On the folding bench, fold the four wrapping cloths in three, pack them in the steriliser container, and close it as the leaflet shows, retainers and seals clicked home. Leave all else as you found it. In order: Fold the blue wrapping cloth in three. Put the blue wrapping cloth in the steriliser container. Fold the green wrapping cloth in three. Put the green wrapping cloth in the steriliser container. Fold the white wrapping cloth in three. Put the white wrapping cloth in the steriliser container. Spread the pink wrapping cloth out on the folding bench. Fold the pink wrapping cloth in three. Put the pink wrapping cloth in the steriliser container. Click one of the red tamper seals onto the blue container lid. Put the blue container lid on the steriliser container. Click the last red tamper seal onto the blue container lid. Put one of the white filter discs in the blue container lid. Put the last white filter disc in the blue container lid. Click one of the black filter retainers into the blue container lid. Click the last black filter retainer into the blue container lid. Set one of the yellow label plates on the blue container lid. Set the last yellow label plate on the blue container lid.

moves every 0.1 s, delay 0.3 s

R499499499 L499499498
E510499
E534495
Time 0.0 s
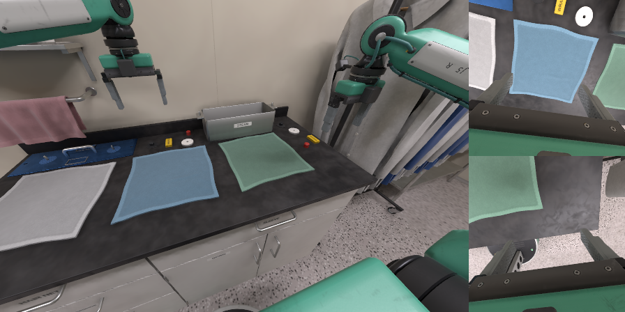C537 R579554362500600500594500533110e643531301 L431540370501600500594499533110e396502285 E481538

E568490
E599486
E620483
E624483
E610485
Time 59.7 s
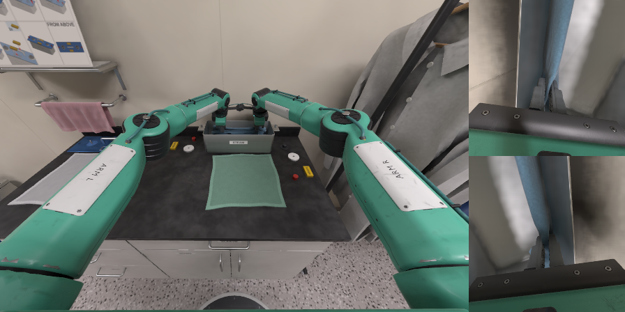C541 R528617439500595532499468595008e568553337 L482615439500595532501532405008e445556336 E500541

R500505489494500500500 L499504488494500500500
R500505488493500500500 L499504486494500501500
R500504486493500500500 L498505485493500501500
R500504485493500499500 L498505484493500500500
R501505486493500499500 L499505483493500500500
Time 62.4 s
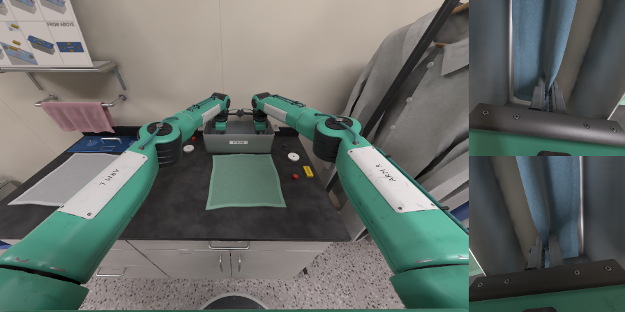C541 R528624426500600505499495600009e565557337 L482622426500600505501505400008e451560335 E500541

R500500494e493501501 L500499492
R500499494499500500514 L500498493499500500505
R500498494 L499499492
R499500493499500500506 L498500492499500500506
R500499494 L499498494
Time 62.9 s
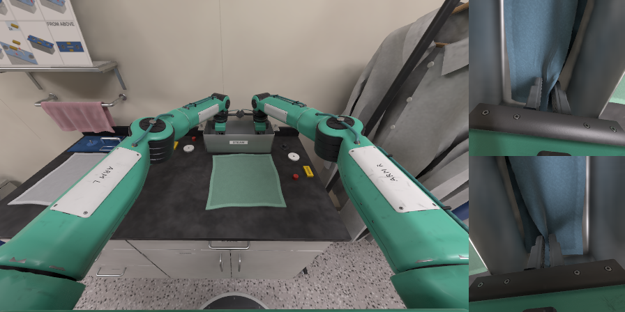C541 R529624424500600503500497600022e566557337 L482623424500600503501503400022e446558336 E500541

R500499494 L500498494
R501499495 L500499494
R500498496
R499498496 L499499497
R500498497 L499497497
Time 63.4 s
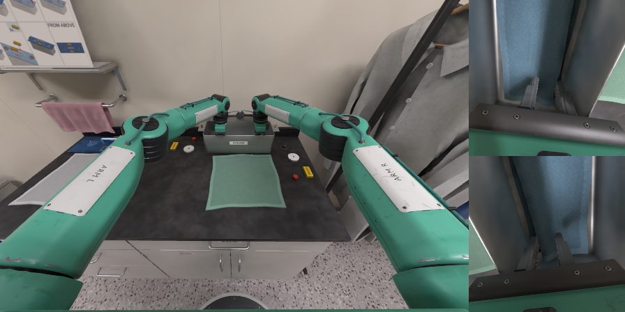C541 R529625422500600502500498600028e569556337 L482623421500600502501502400028e442557336 E500541

R500491497 L500490497
R500482498501500500500 L500482497501500500500
R500477498502500500500 L499478497502500500500
R500477498502500500500 L499478497
R500478498 L499478498501500499500
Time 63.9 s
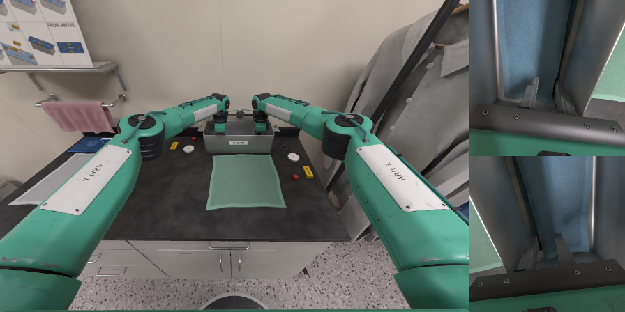C541 R528621421500600502500498600028e571554337 L482620421500600502501502400028e440554336 E500541

R500479498501500500504 L500479498502500500504
R500478497502500500500e500488499 L499477497502500500500
R500476495502500500508e502487498 L500476495502500500504
R500475495502500500500e501487498 L499475495
R499476495501500500512 L500476495501500500504
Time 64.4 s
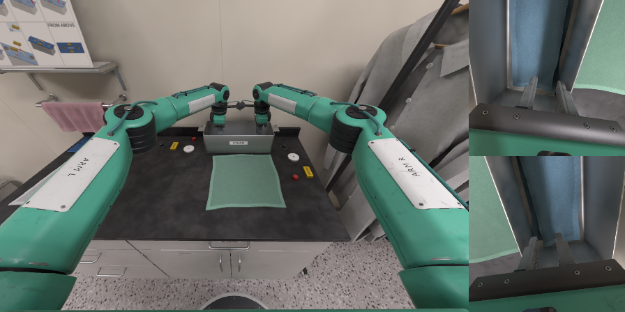C541 R528609421500600505500495600028e574547336 L482608420500600505500505400032e436547336 E500541

R500476495501500500500 L500477495501500500500
R500477495502500500500 L499478496502500500500
R500486496 L499486497
L500494497
R500499499 L500500498
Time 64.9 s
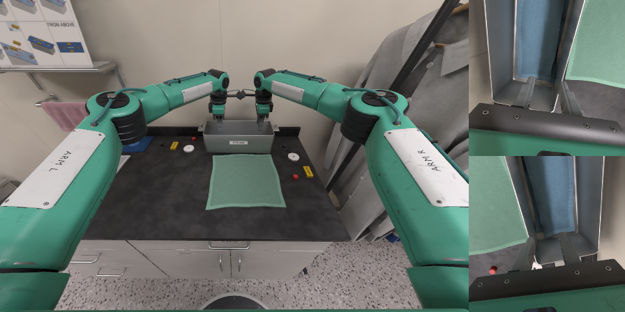C541 R528597419500600508500492600040e578539334 L482596419500600508500508400040e432540335 E500541

hold
hold
hold
L500498497
hold
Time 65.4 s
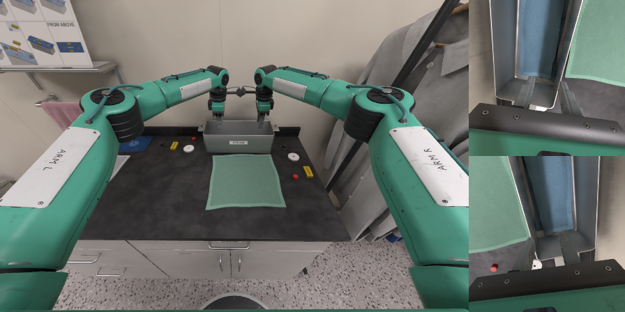C541 R528596419500600509500491600040e578539334 L482594418500600509500509400040e432540334 E500541

L499499498
hold
hold
L500499498
R501500491499500500503 L502500490499500500503
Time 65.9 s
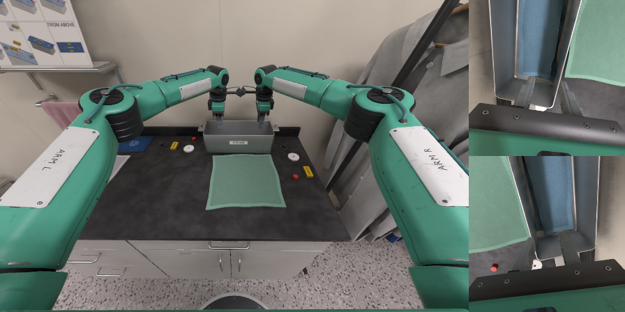C541 R529595419500600509500491600040e578539334 L482594418500600509500509400040e432539334 E500541

R504501478497500501500 L505500477498500500500
R507500469497500501503 L506500468497500500503e484495498
R508500465496500500500 L507500465496500500500e485493496
R507501465496500500503 L508501465496500500504
R506502467496500501500e521497493 L508502466496500500500
R505507470497500501500e518498494 L505506470497500500500
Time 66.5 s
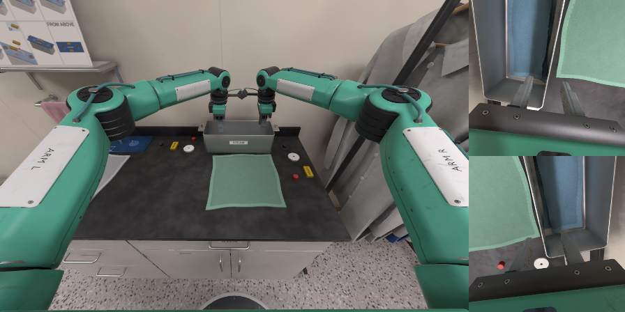C541 R531596410500600505500495600046e589537331 L484595409500600505500505400046e424536333 E500541

R502516475498500500500 L502515474
R500522479 L500523478499500499500
R499525480 L499525480
R499525480 L499524480
R500524480 L500523480
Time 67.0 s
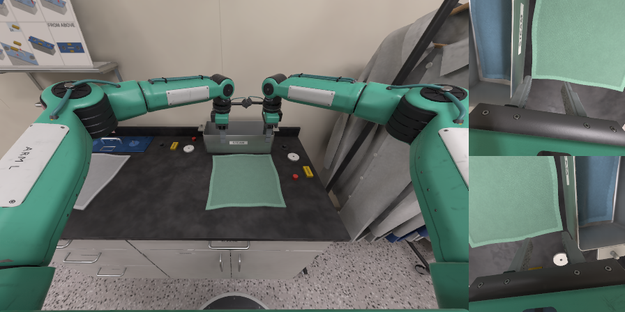C541 R533601395500600500500500600049e600537328 L487600393500600501500501400050e416537332 E500541

R500523482e506509499 L500523482e496509501
R500522488e502508501 L500523488e499509501
R500522492 L499523492e500512502
R499523494 L499523494e501512502
R500517495 L500517495e502510502
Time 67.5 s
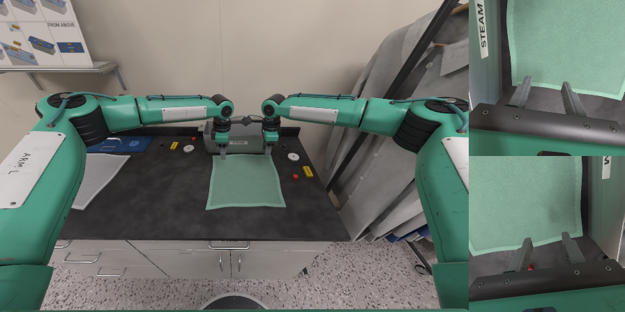C541 R533615385500600500500500600049e605542327 L487613384500600500500500400050e412542332 E500541

R499507497 L500507496
hold
hold
hold
R500499499
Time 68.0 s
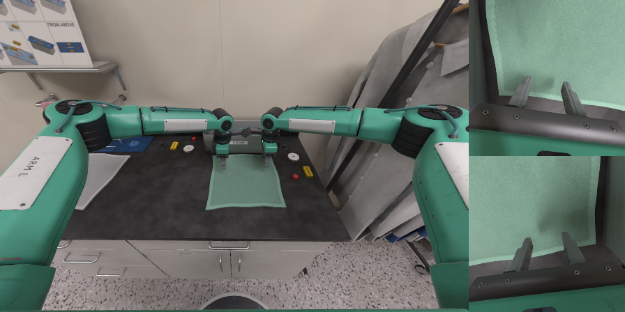C541 R533623383500600500500500600049e605545327 L487622381500600500500500400050e411545332 E500541

hold
R500499500 L500499500
L500499501
hold
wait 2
Re495496502
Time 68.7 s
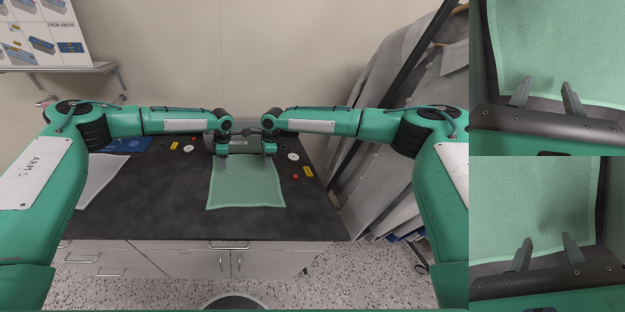C541 R533623383500600500500500600049e605545327 L487622382500600500500500400050e412545332 E500541

Re490483502
R499498500e485471501
Re482469501
Re481470500
Re480473500
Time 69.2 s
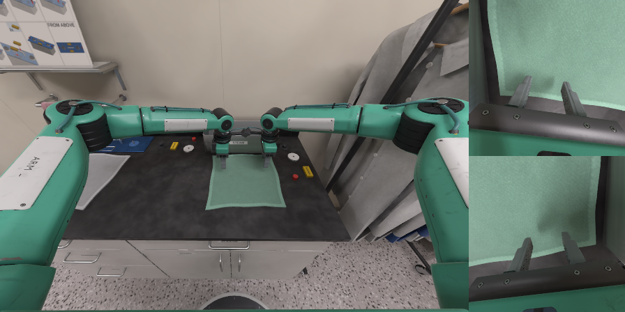C541 R533623383500600500500500600049e602538327 L487622382500600500500500400050e411545332 E500541

Re478474499
Re481481500
hold
hold
hold
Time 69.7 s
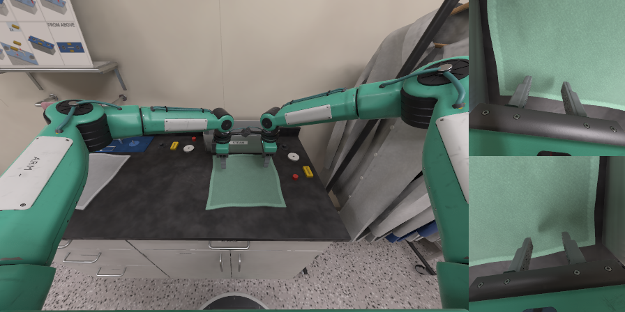C541 R533623383500600500500500600049e593522326 L487622382500600500500500400050e412545332 E500541

hold
hold
R500504498 L499504498
R500509498 L499509498
R500512499e502516505 L499512499
R500511499500499500500e504518505 L500512499
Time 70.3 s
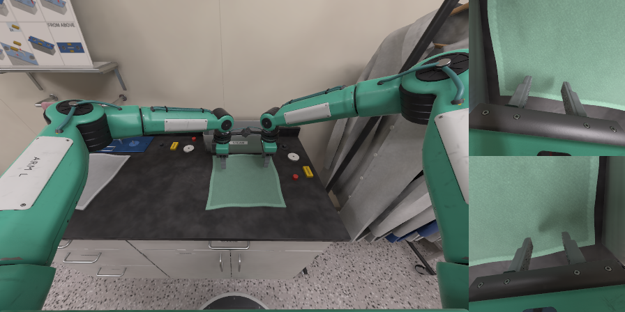C541 R533624383500600500500500600049e592523326 L487622382500600500500500400050e412545332 E500541

R501511498e504516504 L500512498
R500510498e502514504 L500510498
R499506498e501511503 L499506499
hold
R500499499
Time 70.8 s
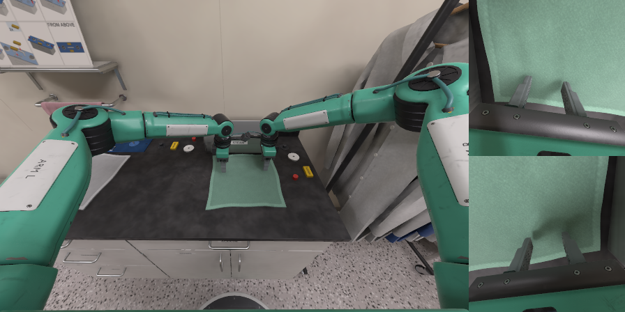C541 R533630383500600500499500600049e594529328 L487629382500600500500500400050e412549333 E500541

hold
L500499499
R500500499 L500500499
R500501499 L500502499
R500502499 L500503499
R499502499 L500503499
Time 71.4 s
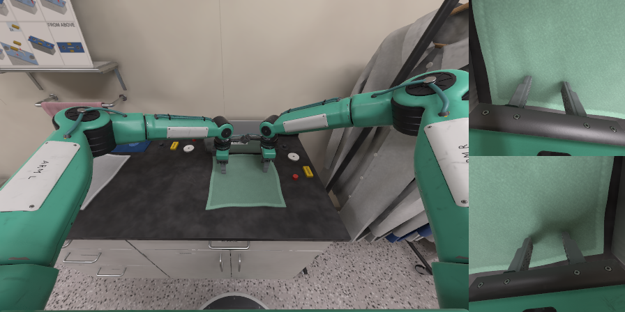C541 R533631383500600500499500600049e595530328 L487630382500600500500500400050e412549333 E500541

R499503499 L500502499
R500503499 L500502499
R500503499 L500503499
hold
R500503499
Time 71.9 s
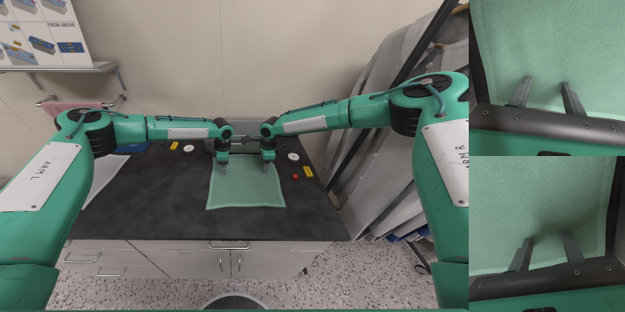C541 R533633383500600500499500600049e594531329 L487631382500600500501500400050e412550333 E500541

R500503499500500500493 L500502499500500500492
hold
hold
R500502499
R500502499500500500493 L500503499500500500493
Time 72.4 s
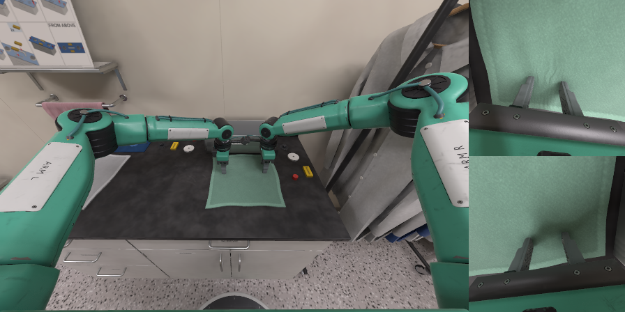C541 R533633383500600500499500600043e594531329 L487631382500600500500500400043e412551333 E500541

hold
R500502499500500500493 L499502499500500500494
hold
R500503499500500500494 L499502499499500501492
hold
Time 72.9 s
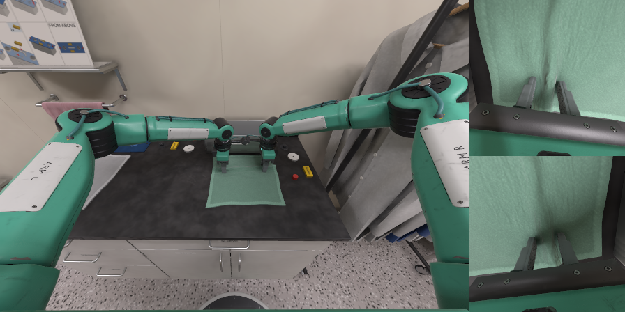C541 R533633383500600500499500600029e594531329 L487631382500600500500500400030e412551333 E500541

R501502499500500500493 L500503499500500500494
hold
R500502499500500500493 L500502498500500500493
R500503499
R500503499500500499495 L500502499500500500495
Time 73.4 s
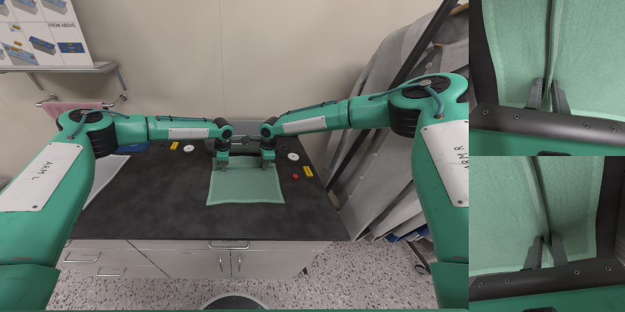C541 R533633383500600500499500600016e595532329 L487631382500600500501500400016e413551334 E500541

R500502499500500499495 L500502499500500500495
L499502499
hold
R501503499
R501503499500500500490 L499503499500500500490
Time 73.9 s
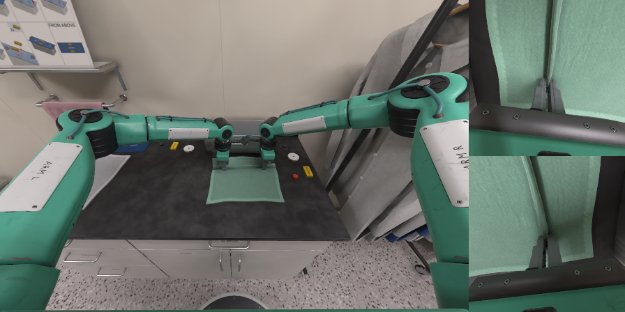C541 R533633383500600500499500600005e594531329 L487631382500600500501500400005e412551333 E500541

hold
L499502499
R500502499
hold
R500503499
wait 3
R501498497 L500498497
R501493495e507502498 L500493495
R501489494501500500500e510503497 L500489494
R501486493e510502497 L500486493
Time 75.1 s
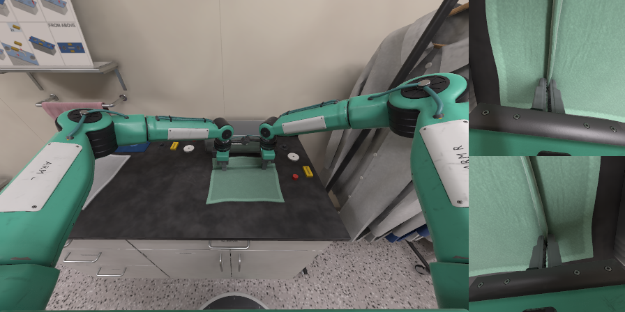C541 R533633383500600500499500600004e594531329 L487631382500600500501500400004e412550333 E500541

R500485490502500500500e512502496 L500485490501500500500
R499485487503501500500e514503495 L499484488502500500500
R500485486503500500500e513498493 L499485486503500500500
R500484487503500500500e509491493 L500485486503500500500
R500485486505500500500e507488493 L500486486504500500500
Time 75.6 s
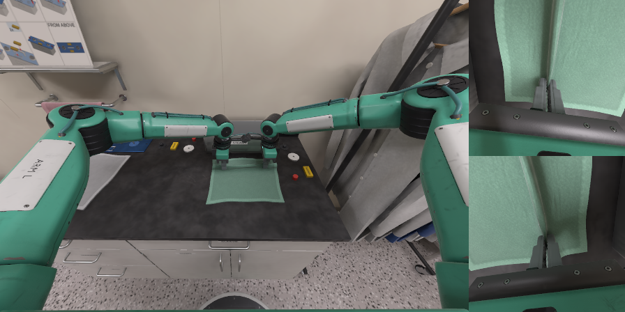C541 R534627379500600502499498600004e602531326 L487625378500600501501501400004e409546332 E500541

R499488485506500500500e507490493 L500488485505500500500
R500489484506500500500e507490492 L500489485506500500500
R500490484505500500500e506489492 L499489485506500500500
R499492484506500500500e506491493 L499491484506500500500
R499494484507500500500e510499494 L500495483507500500500
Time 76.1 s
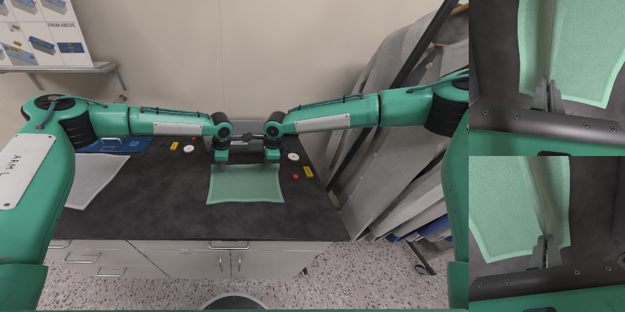C541 R534620372500599510500490599004e607525321 L487618371500600509501509400004e405539329 E500541

R499496484507500500500e514506495 L500496484507500500500
R500496485507500500500 L500496485507500500500
R500498490 L500497490
hold
hold
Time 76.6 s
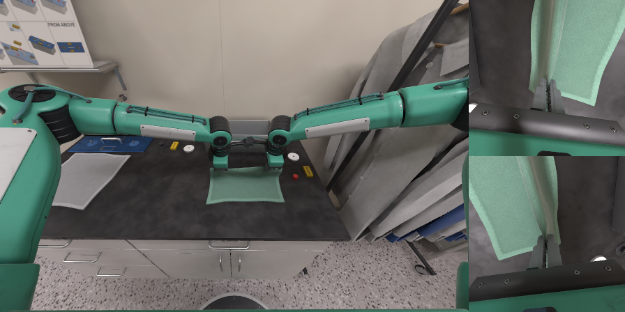C541 R534616364500598522500478598004e612523317 L487615363500598521501521402004e402534327 E500541

hold
hold
L500499499501500500500
Re496494500
R500499499501500500500e489484499 L499499499
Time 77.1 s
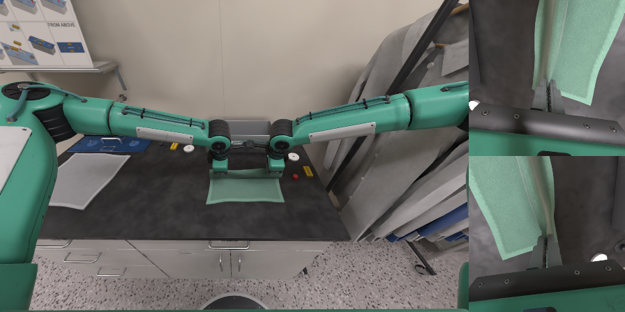C541 R534616363500597524500476597004e612523317 L487615361500597523501523403004e402534327 E500541

R499498499e484477498
Re482476498
hold
Re495496501
hold
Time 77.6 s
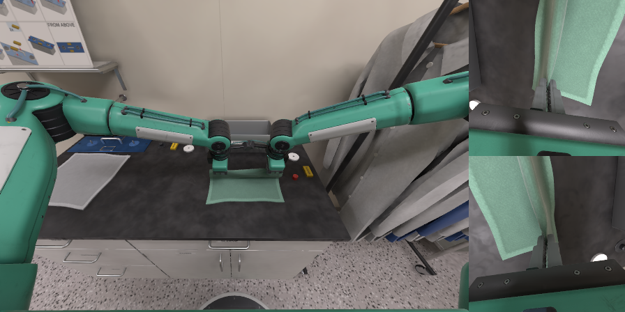C541 R534616363500597524500476597004e607514316 L487615361500597524501524403004e401534327 E500541

hold
hold
hold
R500501493503499500500e505506500 L500501493504500500500
R499503487506499500500e511511500 L500502487507500500500
R499503483508500500500e513515501 L500502483508500500500
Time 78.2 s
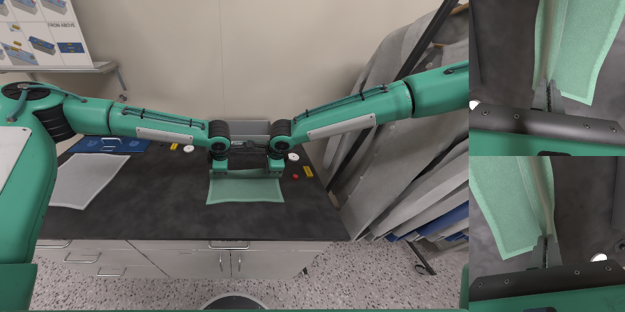C541 R534616363500597524500476597004e606513316 L487615361500597524501524403004e401534327 E500541

R500503483508500500500e512519502 L500503483508501500500
R500507484508500500500e512521503 L500507484508501500500
R500510485509500500500e510523504 L500510485509500499500
R499511485510500500500e505519505 L500511484509500499500
R499511484510500500500e502516506 L500511483509500500500
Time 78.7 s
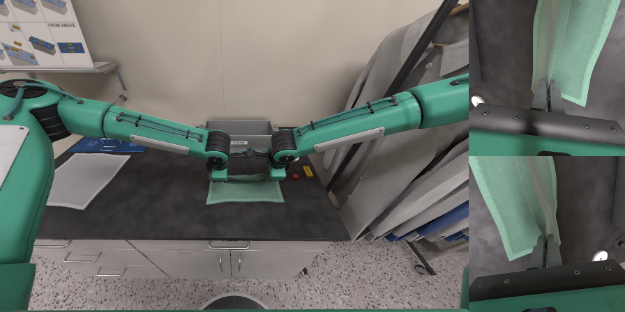C541 R534618356500594535499465594004e612520316 L487617355500594535500535406004e401533327 E500541

R500511484509500500500e504521506 L500510484509500500500
R500512485508500500500e504528507 L500512485509500500500
R500513486508500500500e503527507 L500513486508500500500
R500512488508500500500 L500511487508500500500
R500507492 L500506492
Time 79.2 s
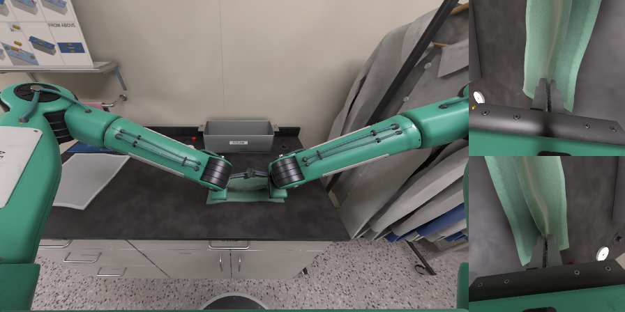C541 R534624348499587550499450587004e615532319 L487623347500587550500550413004e405537329 E500541

R499501496502500499500 L500501496502500500500
L499499499
hold
hold
hold
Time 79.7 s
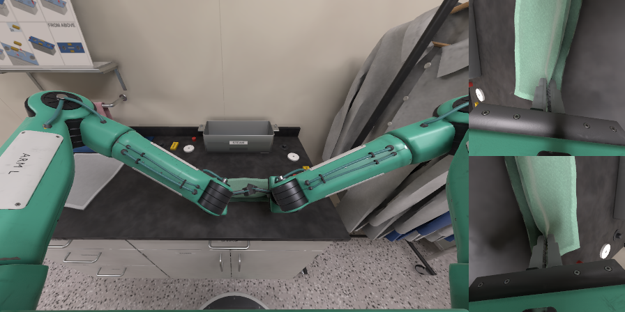C541 R534628344500582557499443582004e614537321 L487627343500582557500557418004e408540331 E500541

hold
Re496492501
Re486476502
Re477465503
Re472462502
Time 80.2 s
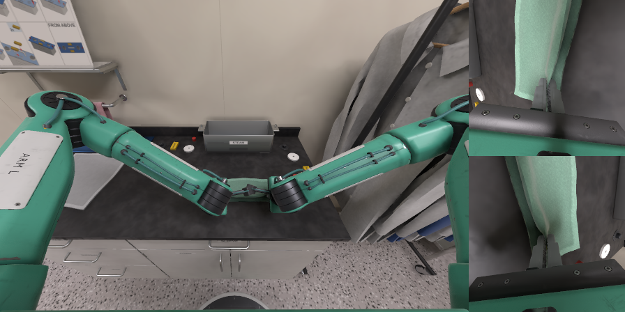C541 R534628344500582557499443582004e613536321 L487627343500582557500557418004e407540331 E500541

Re469463501
Re467464500
Re466467499
Re477479499
hold
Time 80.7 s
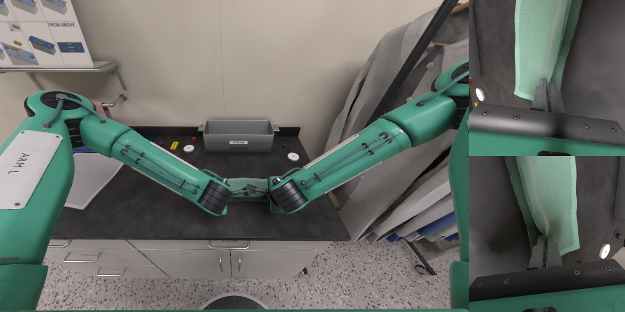C541 R534628344500582558499442582004e598516321 L487627343500582557500557418004e408540330 E500541

hold
hold
hold
R499499498500500501510 L500499499500500500510
R499499498500500501513e508507501 L500499498500500500513
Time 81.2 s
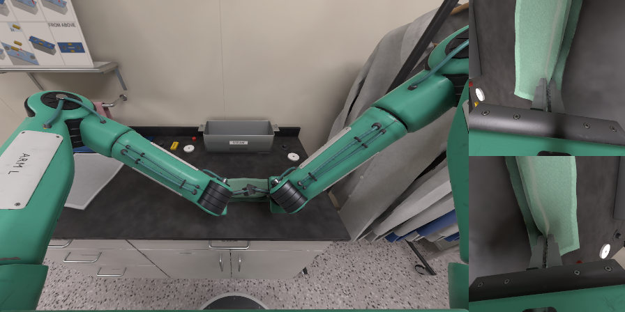C541 R534628344500582557499443582004e592511321 L487627343500582557500557418004e407540331 E500541

R500498498e511510501
R501499498501500500508e511510501 L500499498501500500508
R500499498e510511501 L500499498
R500498498500500500505e510509500 L500498497499500501505
R500495495497500500500e511502497 L499494495496499501500
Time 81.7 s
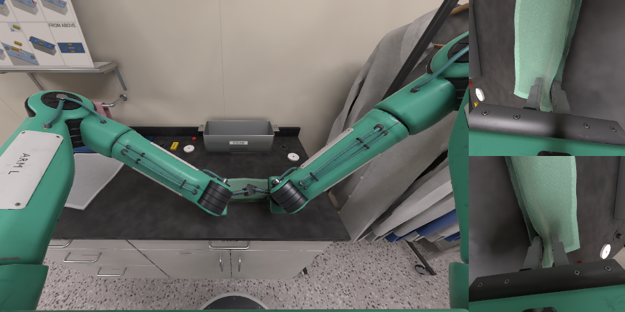C541 R534628344499582557500443582025e596514321 L487627343500582557500557418025e408540331 E500541

R500491492493500500505e511497493 L499491493494499500505
R500489490492500500500e512494491 L500490491493500500500
R499490492492500500500e511495491 L500490491492500500500
R500493497489500500500e513500492 L499493497489500500500e491491495
R500495504486500500503e516505494 L500496504486500500503
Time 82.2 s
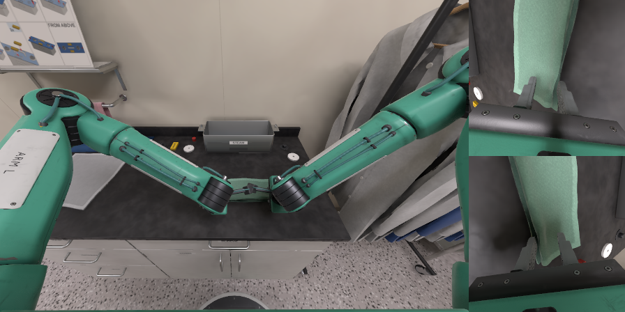C541 R534626342499585552500448585035e602514318 L487625340499585552501552415035e406537330 E500541

R500496507485500500500e515510497 L500497507484500500500
R500497507485500500500e514515499 L500497507484500500500
R499497506485500500500e513520502 L499496506485500500500
R500497505486500500500e511520503 L499496505486500500500
R500497503491500500500e505513503 L500497503491500500500
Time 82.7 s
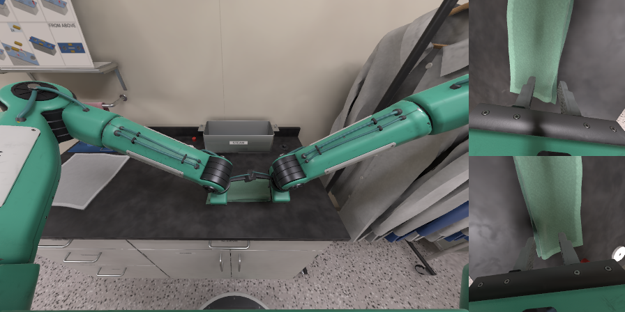C541 R534623342500595531500469595038e610517316 L487622341499595530500530405038e402535327 E500541

R500498500497500500503 L500499500497500500503
hold
hold
hold
hold
